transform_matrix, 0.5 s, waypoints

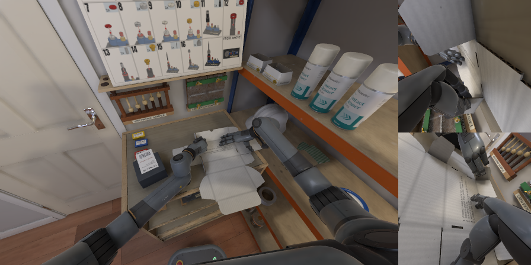R 581 -280 12, 6 -4 -100, 37 93 -1, 96, tips 17 -31 113, 33 140 100, 6 141 112, -21 141 101. L 619 -57 53, 92 9 -38, -10 99 -3, 0, tips 16 -40 123, 24 -53 124, 6 -54 124, -13 -41 59. Base. Head -7 47. Camera 126 -8 654, 68 -8 -73, -12 -99 0
right matrix: -0.926 0.374 0.056 0.581 0.373 0.927 -0.036 -0.280 -0.066 -0.012 -0.998 0.012; gripper: 0.096; thumb: 0.017 -0.031 0.113; index: 0.033 0.140 0.100; middle: 0.006 0.141 0.112; ring: -0.021 0.141 0.101
left matrix: -0.373 -0.105 0.922 0.619 -0.068 0.994 0.086 -0.057 -0.925 -0.030 -0.378 0.053; gripper: 0.000; thumb: 0.016 -0.040 0.123; index: 0.024 -0.053 0.124; middle: 0.006 -0.054 0.124; ring: -0.013 -0.041 0.059
base: 0.000 0.000 0.000
head: -0.121 0.819

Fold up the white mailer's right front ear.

right matrix: -0.915 0.403 0.037 0.581 0.401 0.915 -0.038 -0.283 -0.049 -0.020 -0.999 0.001; thumb: 0.020 -0.031 0.114; middle: 0.006 0.134 0.118
left matrix: -0.372 -0.107 0.922 0.621 -0.064 0.994 0.090 -0.057 -0.926 -0.025 -0.376 0.051; thumb: 0.021 -0.068 0.108; index: 0.023 -0.038 0.117; middle: 0.006 -0.041 0.117; ring: -0.013 -0.041 0.058
